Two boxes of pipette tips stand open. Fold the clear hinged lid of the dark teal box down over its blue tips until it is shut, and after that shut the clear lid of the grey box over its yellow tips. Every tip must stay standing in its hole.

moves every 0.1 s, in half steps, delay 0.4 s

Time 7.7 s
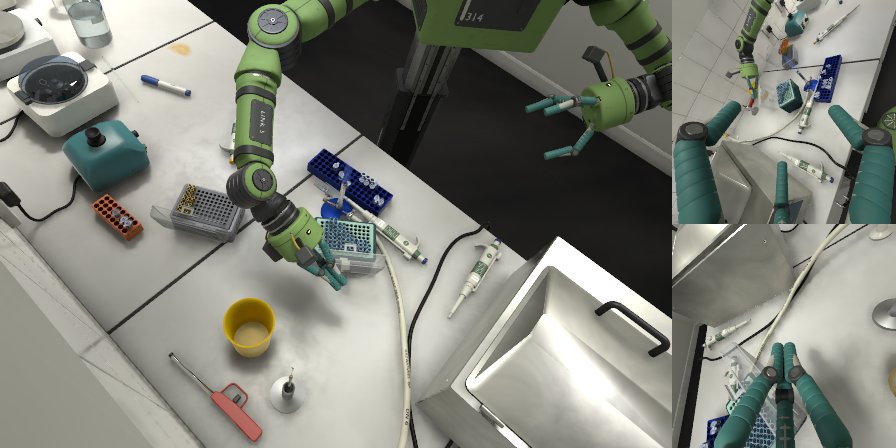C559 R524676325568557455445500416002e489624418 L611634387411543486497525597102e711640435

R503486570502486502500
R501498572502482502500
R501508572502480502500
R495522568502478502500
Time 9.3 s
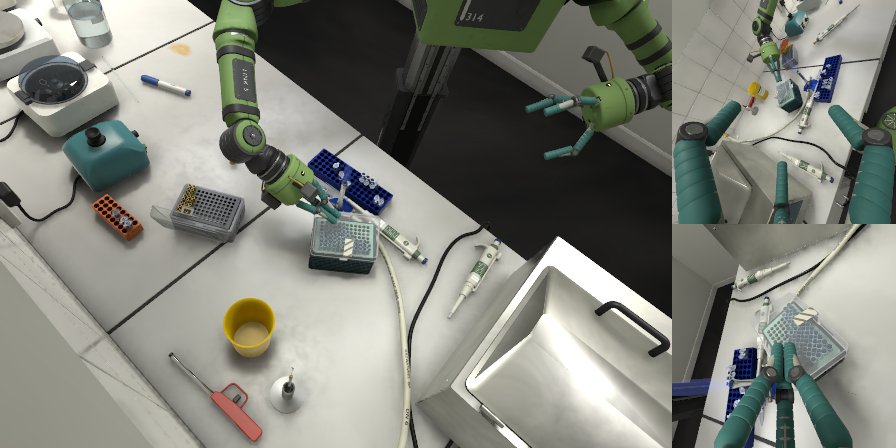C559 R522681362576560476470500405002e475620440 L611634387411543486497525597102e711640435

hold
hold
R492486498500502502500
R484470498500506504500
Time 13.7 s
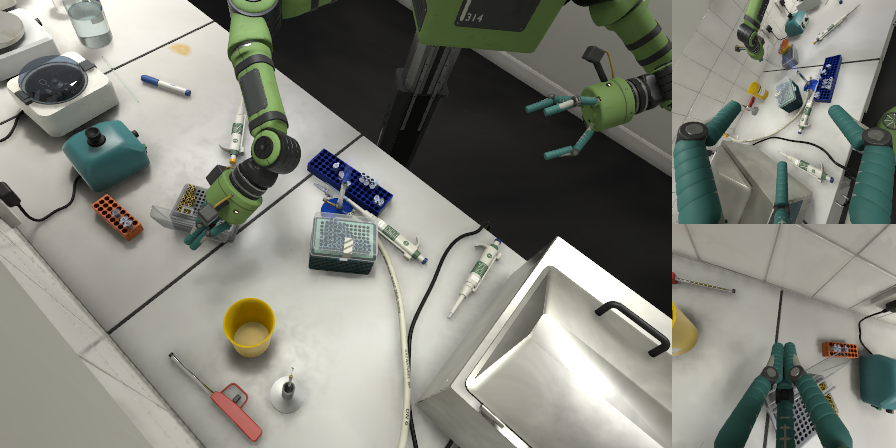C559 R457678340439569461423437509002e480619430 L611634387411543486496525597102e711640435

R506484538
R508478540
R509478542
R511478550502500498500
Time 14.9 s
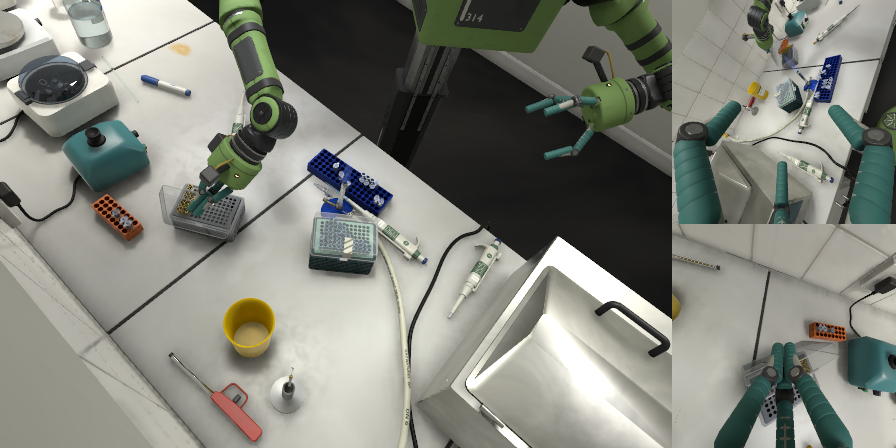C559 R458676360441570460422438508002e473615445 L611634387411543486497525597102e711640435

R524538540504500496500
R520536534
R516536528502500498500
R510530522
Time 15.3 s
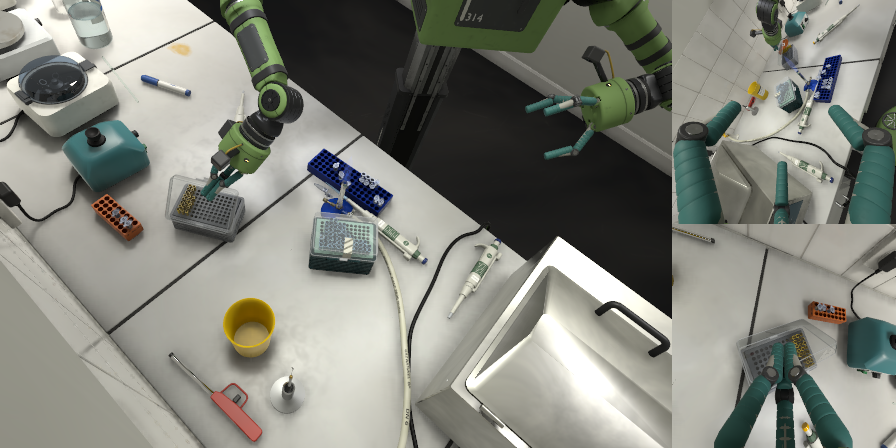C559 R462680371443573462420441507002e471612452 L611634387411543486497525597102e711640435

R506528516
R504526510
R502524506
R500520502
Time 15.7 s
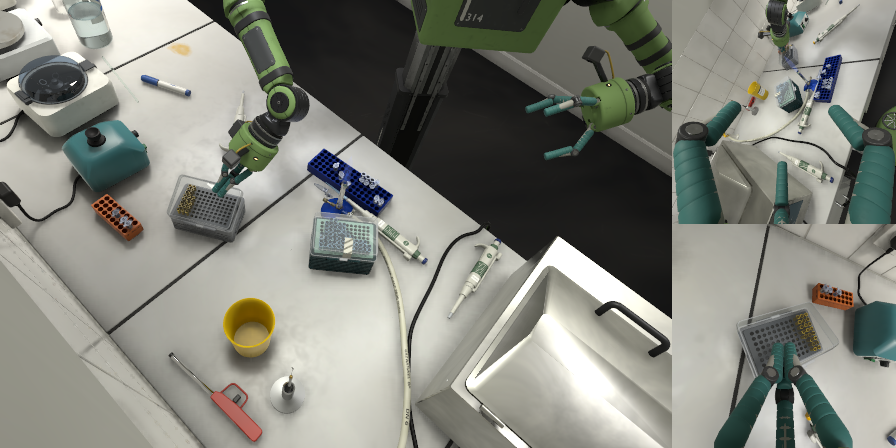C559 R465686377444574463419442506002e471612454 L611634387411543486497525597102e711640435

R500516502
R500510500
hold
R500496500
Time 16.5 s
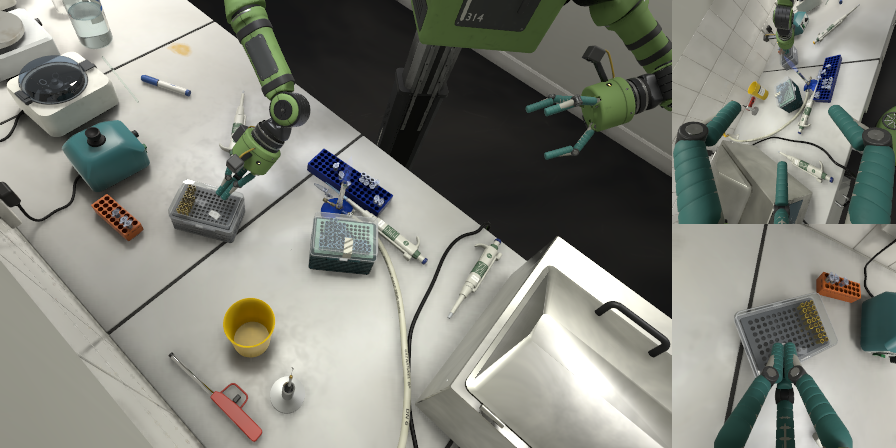C559 R466692379444574463419442507002e471613453 L611634387411543486496525597102e711640435

R518442514
R514462508
R506482504
hold
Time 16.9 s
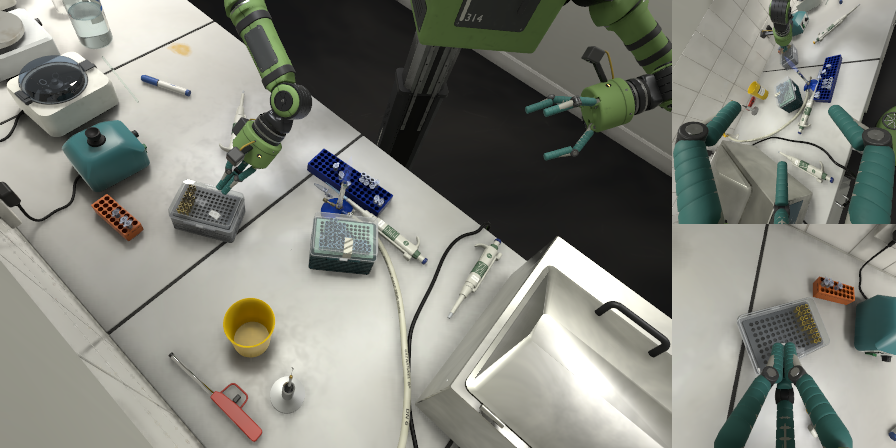C559 R467686379444574463419442506002e470611455 L611634387411543486497525597102e711640435

hold
hold
R496486506500500500540
R492472514500500500540
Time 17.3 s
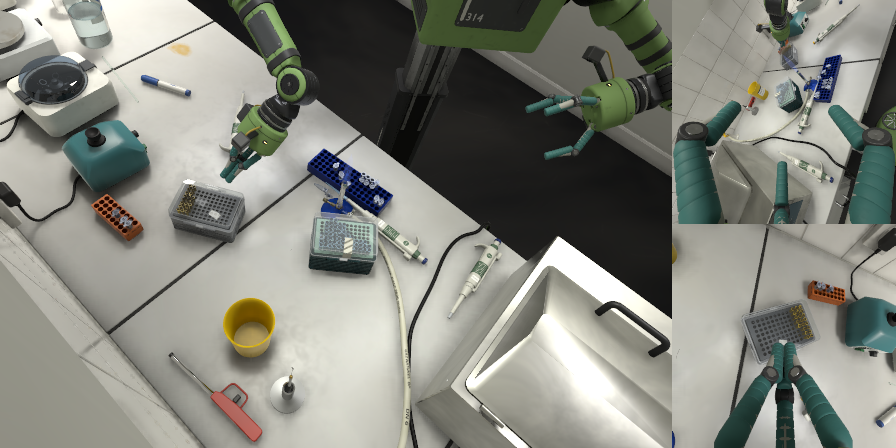C559 R469679381444574463419442506002e470609458 L611634387411543486497525597102e711640435

R486452526500500500540
R482442536500500500540
R475432546500500500540e501466572
R471428552500500500540
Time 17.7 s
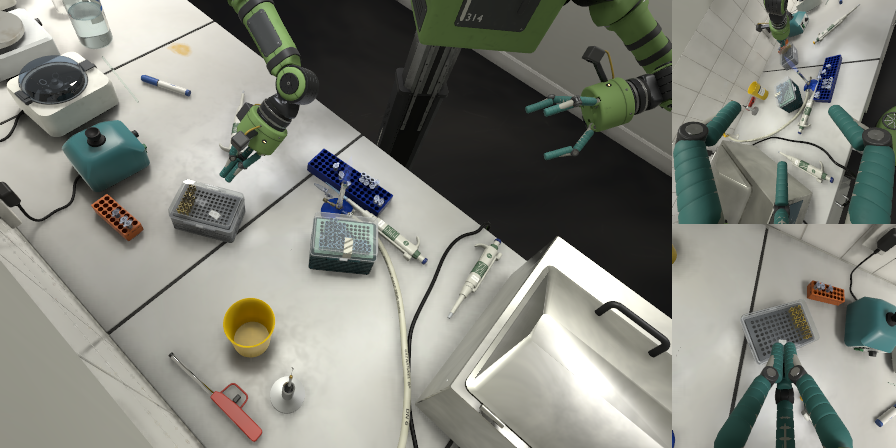C559 R468678381444574463419442506008e470609459 L611634387411543486497525597102e711640435

R471432554500500500533
R473440552
R477452544
R480464534
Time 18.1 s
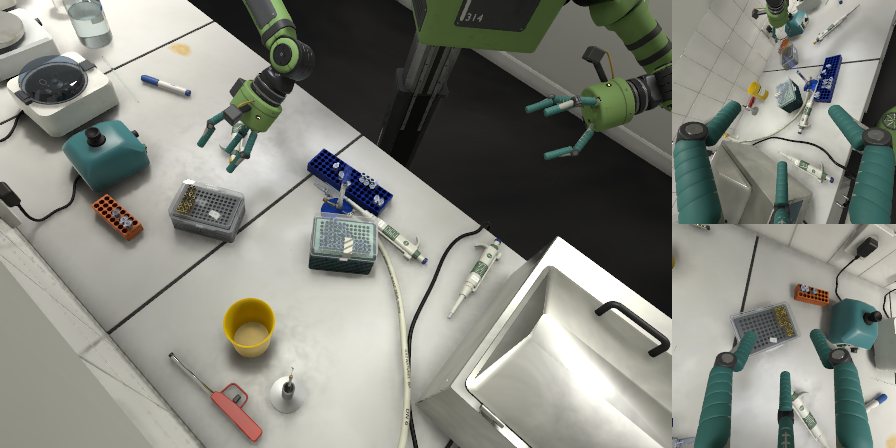C559 R465667388444574463419442506080e470603467 L611634387411543486497525597102e711640435

R488480520
hold
hold
hold
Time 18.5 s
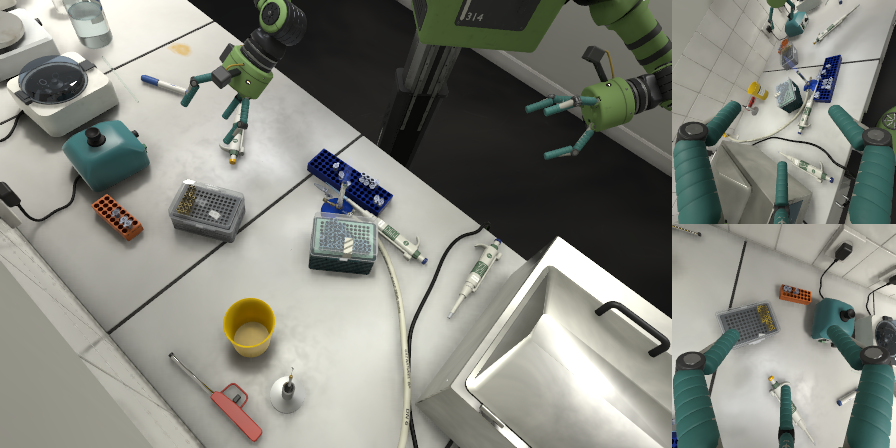C559 R460657397444574463419442506102e472598481 L611634387411543486497525597102e711640435

hold
hold
hold
hold
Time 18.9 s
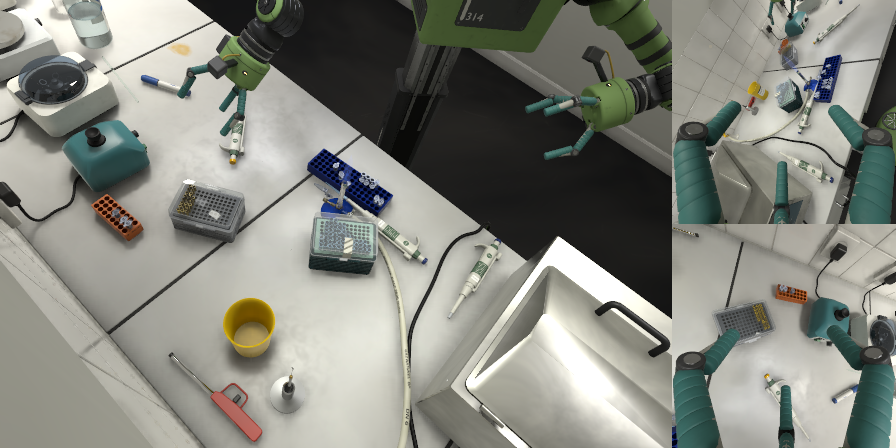C559 R459655398444574463419442506102e473596485 L611634387411543486497525597102e711640435

R500500500
hold
hold
hold
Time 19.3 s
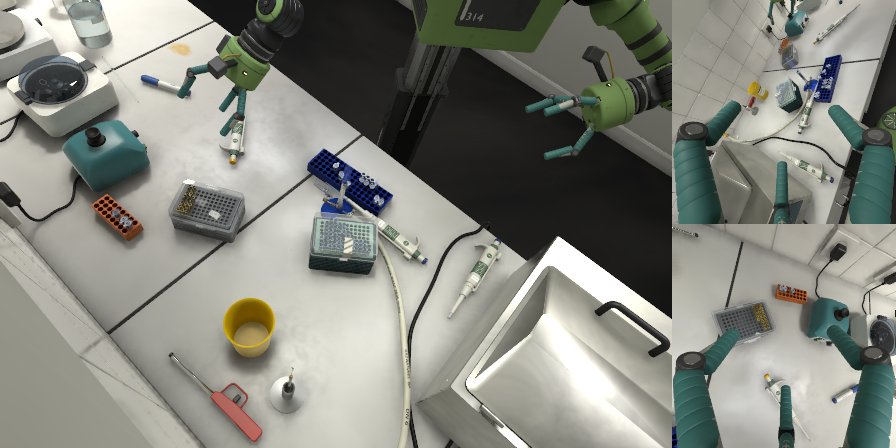C559 R459655398444574463419442506102e473596485 L611634387411543486497525597102e711640435

hold
hold
hold
hold
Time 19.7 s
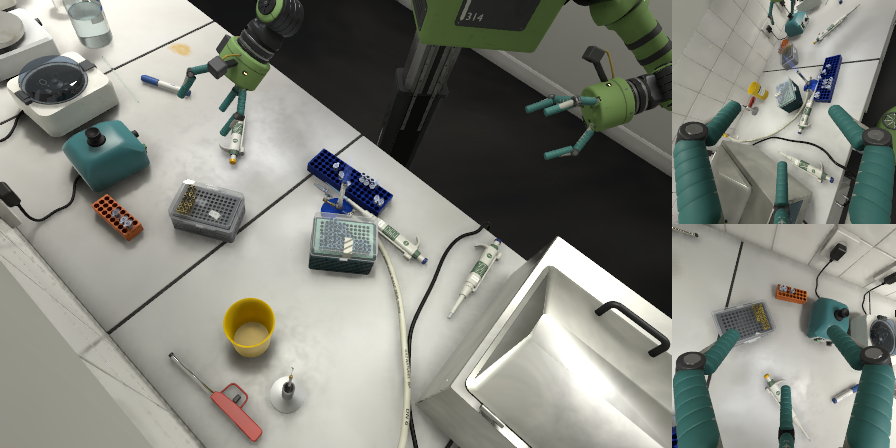C559 R459655398444574463419442506102e473596485 L611634387411543486497525597102e711640435

done
